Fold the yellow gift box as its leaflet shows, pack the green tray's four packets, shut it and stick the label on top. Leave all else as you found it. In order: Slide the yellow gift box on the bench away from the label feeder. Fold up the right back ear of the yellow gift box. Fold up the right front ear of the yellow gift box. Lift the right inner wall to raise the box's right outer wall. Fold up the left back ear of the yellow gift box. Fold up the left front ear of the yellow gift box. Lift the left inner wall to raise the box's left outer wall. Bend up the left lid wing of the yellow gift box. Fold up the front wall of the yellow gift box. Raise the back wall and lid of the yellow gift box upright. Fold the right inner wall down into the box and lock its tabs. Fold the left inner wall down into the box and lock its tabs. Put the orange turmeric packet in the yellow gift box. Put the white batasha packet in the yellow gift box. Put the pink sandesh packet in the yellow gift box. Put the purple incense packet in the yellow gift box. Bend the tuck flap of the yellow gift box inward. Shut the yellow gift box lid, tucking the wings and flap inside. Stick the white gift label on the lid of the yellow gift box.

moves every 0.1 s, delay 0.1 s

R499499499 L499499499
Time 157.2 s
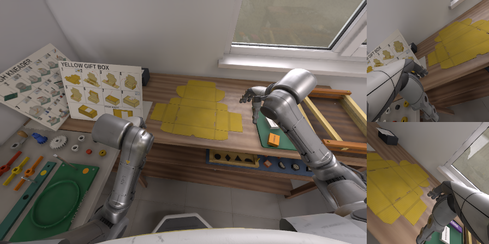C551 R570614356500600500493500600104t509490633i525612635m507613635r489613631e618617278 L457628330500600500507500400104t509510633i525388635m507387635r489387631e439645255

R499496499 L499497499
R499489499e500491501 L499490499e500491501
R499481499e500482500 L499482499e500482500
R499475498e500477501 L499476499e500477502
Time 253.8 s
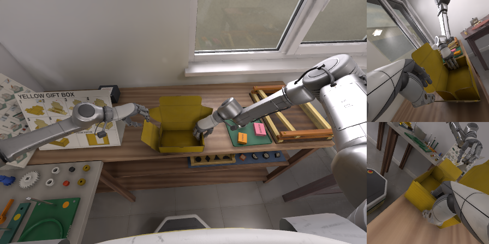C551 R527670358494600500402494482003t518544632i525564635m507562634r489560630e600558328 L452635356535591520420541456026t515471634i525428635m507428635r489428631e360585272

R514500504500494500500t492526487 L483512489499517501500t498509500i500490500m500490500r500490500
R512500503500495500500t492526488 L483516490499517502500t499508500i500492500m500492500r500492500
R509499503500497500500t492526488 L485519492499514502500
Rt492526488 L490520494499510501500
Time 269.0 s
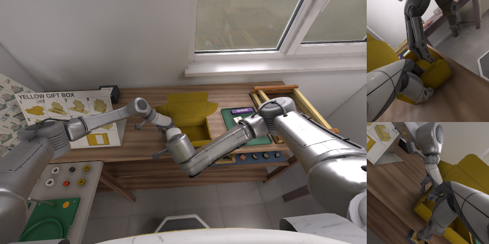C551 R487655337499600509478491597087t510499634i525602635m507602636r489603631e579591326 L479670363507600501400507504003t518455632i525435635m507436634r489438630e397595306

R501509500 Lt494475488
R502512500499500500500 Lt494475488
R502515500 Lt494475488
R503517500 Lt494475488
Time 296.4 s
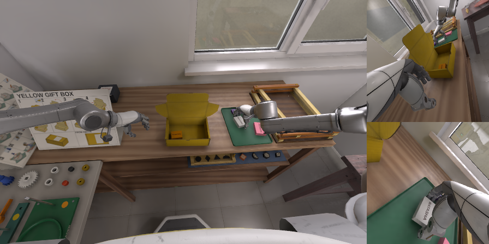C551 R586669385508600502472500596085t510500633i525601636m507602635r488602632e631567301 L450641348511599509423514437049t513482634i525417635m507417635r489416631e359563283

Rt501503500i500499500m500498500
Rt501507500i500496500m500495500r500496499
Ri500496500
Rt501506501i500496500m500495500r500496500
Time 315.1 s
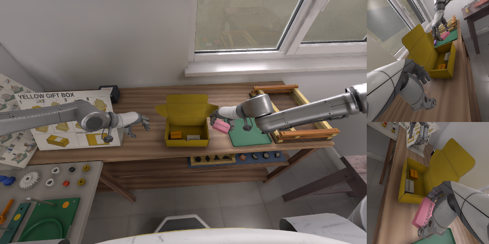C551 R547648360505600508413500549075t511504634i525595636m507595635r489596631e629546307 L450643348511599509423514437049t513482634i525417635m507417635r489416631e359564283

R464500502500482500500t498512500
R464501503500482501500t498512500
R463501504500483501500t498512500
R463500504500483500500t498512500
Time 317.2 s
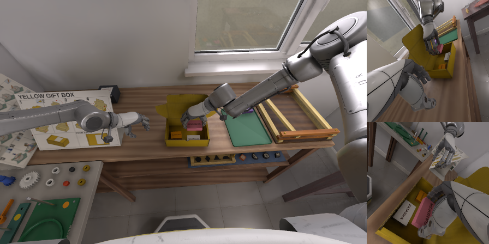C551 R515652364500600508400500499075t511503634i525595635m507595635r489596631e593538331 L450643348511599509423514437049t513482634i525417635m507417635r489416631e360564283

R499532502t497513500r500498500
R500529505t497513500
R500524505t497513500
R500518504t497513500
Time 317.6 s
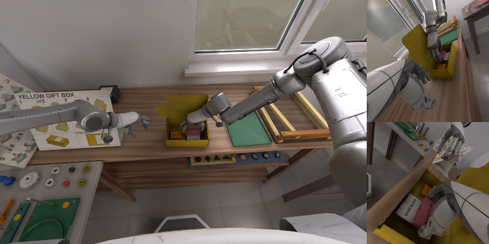C551 R514665365500600508400500500075t511504634i525595635m507595635r489595631e591550332 L450643348511599509423514437049t513482634i525417635m507417635r489416631e359564283

R501513502t497513500
R501508502t498506500i500497500m500498500
Rt500501500i499500500m500500501r500501500
R502503500t500499500i500501500m500501500r500501500
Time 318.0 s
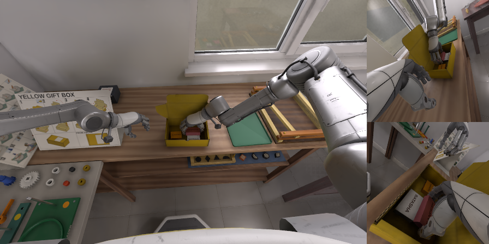C551 R514670367500600508400500500076t511503634i526595635m507595635r489595631e589556333 L450643348511599509423514437049t513482634i525417635m507417635r489416631e359564283

Ri500501500m500501500r500501500
Ri500501500m500501499r500501500
Rt500499500i500501500m500501500r500502500
Rt499496500i500504500m500504500r500504500
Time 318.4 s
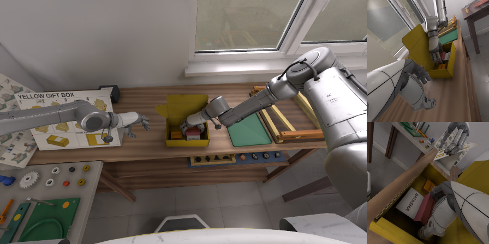C551 R514671367500600508400500500079t511501634i525596635m507597635r489597631e589556333 L450643348511599509423514437049t513482634i525417635m507417635r489416631e360564283

hold
Rt500499500i500504500m500504500r500504500
Rt500502500r500503500
hold
hold
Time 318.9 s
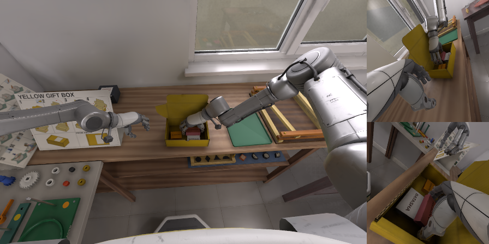C551 R514670367500600508400500500086t510500634i525601635m507602635r489603631e589556333 L450643348511599509423514437049t513482634i525417635m507417635r489416631e359564283

R500498499i499501500
hold
R501488495
R501470490
R501460489
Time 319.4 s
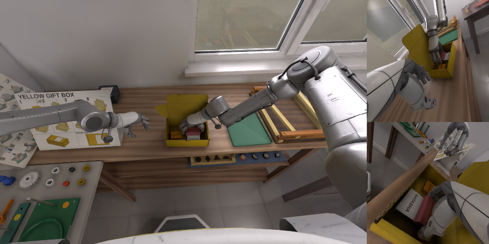C551 R514668366500600509400500500086t510500634i525602635m507602635r489603631e590554332 L450643348511599509423514437049t513482634i525417635m507417635r489416631e360564283

R501463492
R501472496
R501480498500501500500
R503487498
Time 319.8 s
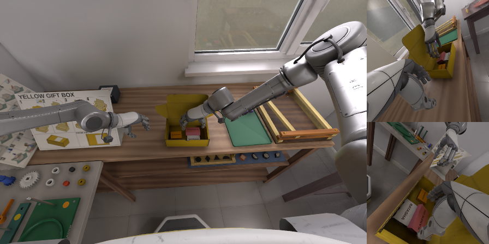C551 R514653364500600509400500500086t510500634i525602635m507602635r489603631e593541332 L450643348511599509423514437049t513482634i525417635m507417635r489416631e359564283

R506491498500502500500
R510493497499504500500
R512496496500505500500
R517498494500506500500
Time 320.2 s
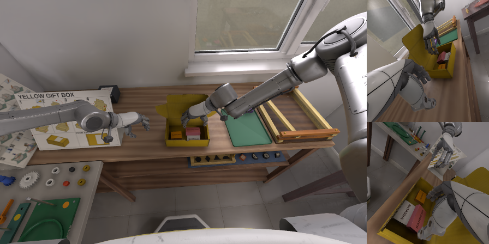C551 R516649363500600509400500504086t510500634i525602635m507602635r489603631e596537330 L450643348511599509423514437049t513482634i525417635m507417635r489416631e360564283

R525498494500509500500
R533498492500513500500
R540499489500516500500
R544498489500517500500
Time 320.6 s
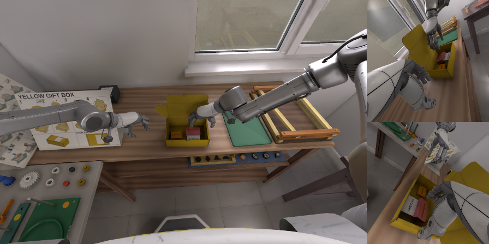C551 R527648360502600509402500518086t510500634i525602635m507602635r489603631e609540323 L450643348511599509423514437049t513482634i525417635m507417635r489416631e360564283

R544498491500518500500
R542499496500518500500t500502500i500499500r500498500
R540501502500518500500t500506501i500497501m500498500
R536502510500517500500t500501500i500499500m500499500r500499500
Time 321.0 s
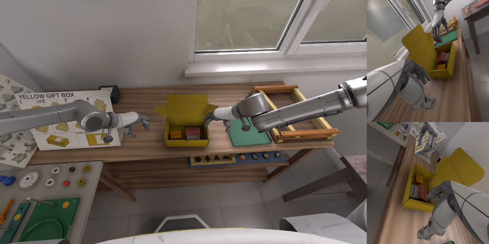C551 R547648358504600508412500547085t510501634i525602635m507602635r489602631e630546306 L450643348511599509423514437049t513482634i525417635m507417635r489416631e359564283

R534503518500517500500t500502500i500497500m500496500r500497500
R531503525500518500500t500502500i500499500m500499500r500496500
R528504531501518500500t500499500i500501500m500499500r500499500e500507501
R526505536501518499500t500502500i500498500m500497500r500497500e495508506 Le501502501
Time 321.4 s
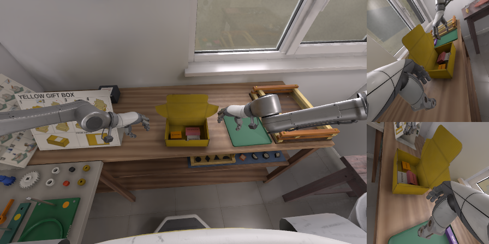C551 R561649365505600506425500566079t511504634i524599636m507599635r489599631e634548301 L450643348511599509423514437049t513482634i525417635m507417635r489416631e359564283

R526506538500518499500t501503500i500494500m500495500r500495500e492510510
R525506539500518500500t501507500i500490500m500492500r500492500e491510510
R525505540501518500500t501509500i500490500m500495500r500495500e489510512
R525505539501518499500t502510500i500490500m500494500r500495500
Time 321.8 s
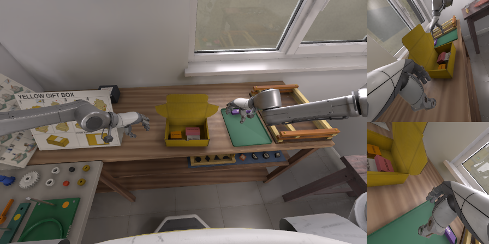C551 R573652381507600504446501584070t511507634i524593636m507594635r489593631e632551304 L450643348511599509423514437049t513482634i525417635m507417635r489416631e359564283

R525505539501518499500t500503500i500496500m500495500r500495500
R525505539501518499500t500503500i500496500m500493500r500495500
R525505539501518499500t501503500i500495500r500495500
R519503531501514499500m500495500r500495500
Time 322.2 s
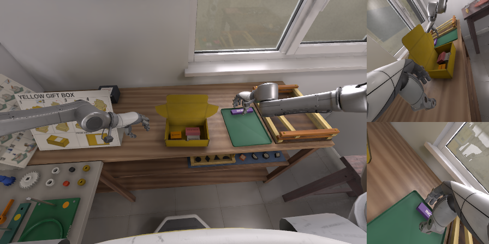C551 R584655398508600501471501596055t513515634i524585636m507587635r489587631e626556310 L450643348511599509423514437049t513482634i525417635m507417635r489416631e359564283

R508500515t501504500m500496500r500495500
Rt500500499m499500500r500497500
Rt500504499i500497499m500499499
R499498498501500500500t500501500i501500500m500498500
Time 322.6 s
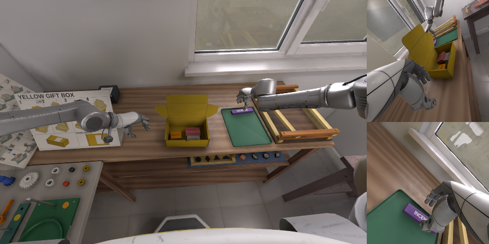C551 R590656406508600501483501598046t513519634i524580636m507582635r489581631e622558313 L450643348511599509423514437049t513482634i525417635m507417635r489416631e359564283

Ri500499500m500499500
Rt500505500i500497500m500499500
R499508499t500501500i500501500
R499523498i500502500
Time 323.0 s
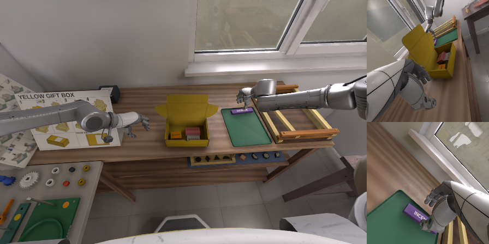C551 R589656407508600501483500598042t514521634i525578636m506581635r489581631e622558313 L450643348511599509423514437049t513482634i525417635m507417635r489416631e359564283

R499529498500501500500
R500525499e490521504
R500517499
R499511498
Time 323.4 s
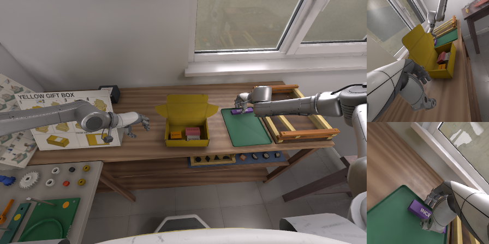C551 R589667406508600501484500599043t514521634i525580636m507580635r489581631e619567313 L450643348511599509423514437049t513482634i525417635m507417635r489416631e359564283

R500505499
R500502498
hold
hold
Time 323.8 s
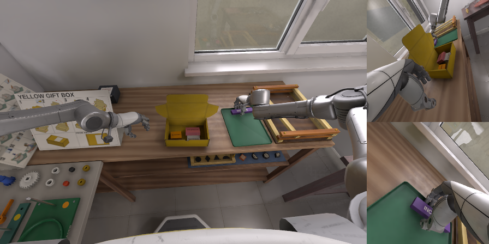C551 R589670406509600501483500599043t514521634i525580636m507580635r489581631e619570313 L450643348511599509423514437049t513482634i525417635m507417635r489416631e359564283

Rt500503500i500496500m500497500r500496500
Rt501504501i500495500m500496501r500495500
Ri500495500m500496501r500495500
Rt501504500i500494500m500495500r500495500
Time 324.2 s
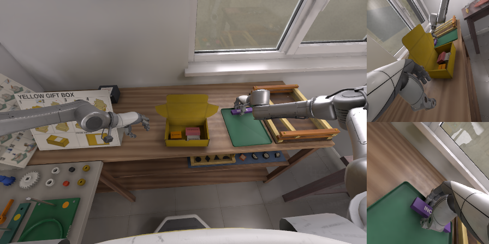C551 R589670406509600501483500599036t514524634i525576636m507577636r489577631e619570313 L450643348511599509423514437049t513482634i525417635m507417635r489416631e359564283

Rt501506500i500494500m500494500r500495500
Ri500494500m500494500r500495500
Rt500500499i500497500m500494500r500495500
Rt500504499m500499499r500499500
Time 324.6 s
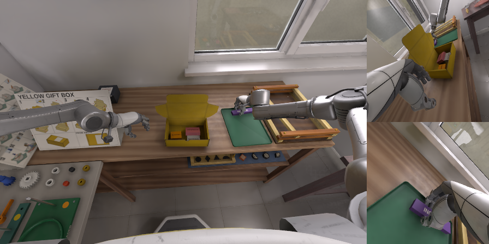C551 R589670406508600501483500599027t515527635i525571636m507571636r489571632e619570313 L450643348511599509423514437049t513482634i525417635m507417635r489416631e359564283

Rt501510498i500496499m500499499r500499500
Rt502516497i499494498m500499499r500498499
Rt501515497i499493498m500497499
Rt501515496i499492497m500496498
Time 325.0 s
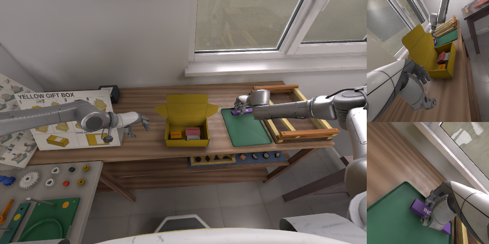C551 R589670406508600501483500599026t515529634i525570636m507571636r489571632e619570313 L450643348511599509423514437049t513482634i525417635m507417635r489416631e359564283

Rt501515496
Rt501514497m500496499
Rt501514496i499492498
Rt501514496
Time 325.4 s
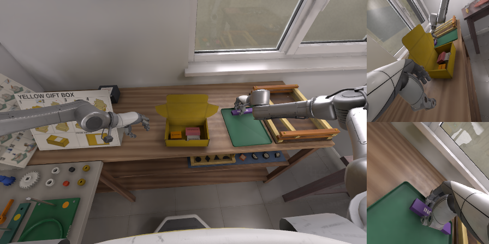C551 R589670406509600501483500599025t515529634i525570635m507570635r489570631e619570313 L450643348511599509423514437049t513482634i525417635m507417635r489416631e359564283

Rt501514496
Rt501514497
Rt501514497
R500499499t501514497
Rt501514497
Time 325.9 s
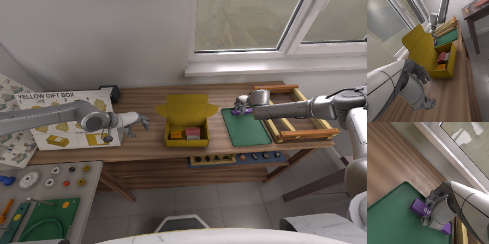C551 R589670406508600501483500599025t515529634i525570635m507570635r489570631e619570313 L450643348511599509423514437049t513482634i525417635m507417635r489416631e359564283

R500497499t501514497
R500492499t501514497
R500480499t501514496
R500463498t501515496
R497455494t501514496
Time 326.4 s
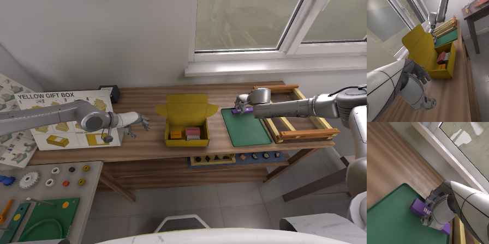C551 R589666406508600501483500599025t515529634i525570635m507570635r489570631e620567313 L450643348511599509423514437049t513482634i525417635m507417635r489416631e359564283

R491459486500501500500t501514497e510468495
R485470478t501514497e509476494
R479482470499502500500t501514497
R474491463499502500500t501514496
